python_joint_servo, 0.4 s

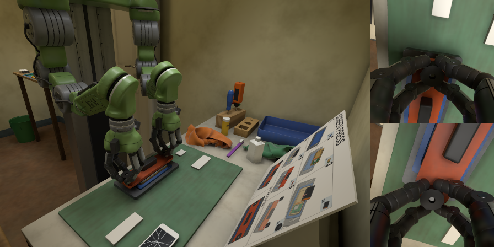R joints 2 -23 80 57 118 151 87, 470 -210 66, 0 0 -100, 87 49 0, 4, tips 19 -10 145, 18 9 145, -18 9 145, -18 -9 145. L joints -32 -6 68 51 61 -149 -74, 457 -41 67, 0 0 -100, 98 21 0, 5, tips 19 10 146, 18 -10 146, -18 -9 146, -18 10 146. Torso joints 657. Base. Camera 875 -461 430, -57 71 -40, 77 64 4
right.servo_j([0.028, -0.406, 1.404, 0.989, 2.051, 2.628, 1.517])
right.gripper.move(0.004)
right.move_thumb(0.019, -0.010, 0.145)
right.move_index(0.018, 0.009, 0.145)
right.move_middle(-0.018, 0.009, 0.145)
right.move_ring(-0.018, -0.009, 0.145)
left.servo_j([-0.563, -0.103, 1.195, 0.888, 1.071, -2.605, -1.298])
left.gripper.move(0.005)
left.move_thumb(0.019, 0.010, 0.146)
left.move_index(0.018, -0.010, 0.146)
left.move_middle(-0.018, -0.009, 0.146)
left.move_ring(-0.018, 0.010, 0.146)
torso.move(0.657)
base.move(0.000, 0.000, 0.000)

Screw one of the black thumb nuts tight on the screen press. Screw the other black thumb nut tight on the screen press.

right.servo_j([0.027, -0.398, 1.390, 0.997, 2.045, 2.639, 2.141])
right.gripper.move(0.000)
right.move_thumb(0.018, -0.004, 0.143)
right.move_index(0.018, 0.001, 0.141)
right.move_middle(-0.018, 0.000, 0.142)
right.move_ring(-0.018, -0.001, 0.141)
left.servo_j([-0.560, -0.091, 1.160, 0.919, 1.097, -2.635, -2.110])
left.gripper.move(0.000)
left.move_thumb(0.018, 0.004, 0.144)
left.move_index(0.019, 0.000, 0.142)
left.move_middle(-0.017, 0.000, 0.142)
left.move_ring(-0.017, 0.001, 0.142)
torso.move(0.658)
